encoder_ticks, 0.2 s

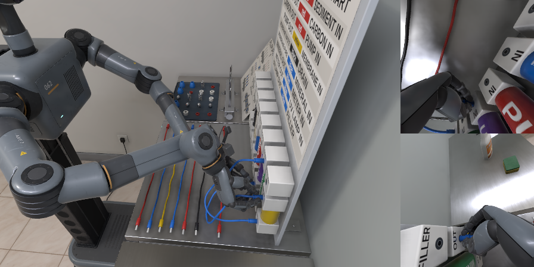R joints 66 58 -74 91 42 -68 -166, 755 -263 205, 86 22 -46, -16 -75 -64, 3, tips 12 38 122, 24 56 125, 6 58 126, -13 46 119. L joints 63 11 -76 54 39 -33 -132, 756 -110 77, 86 -49 -13, 15 0 99, 2, tips 14 -41 121, 24 -57 125, 6 -63 126, -13 -52 121. Torso joints 768. Base. Camera 666 -665 791, -10 74 -67, 99 11 -3
2799,2711,1208,3079,2530,1272,164,3,12,38,122,24,56,125,6,58,126,-13,46,119,2770,2176,1180,2662,2489,1675,548,2,14,-41,121,24,-57,125,6,-63,126,-13,-52,121,768,0,0,2048

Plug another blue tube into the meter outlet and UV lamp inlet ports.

2797,2714,1208,3087,2526,1273,166,0,20,66,109,22,36,116,6,46,120,-13,46,119,2763,2188,1183,2687,2472,1668,560,0,21,-66,109,22,-39,117,6,-49,120,-13,-53,121,768,0,0,2049
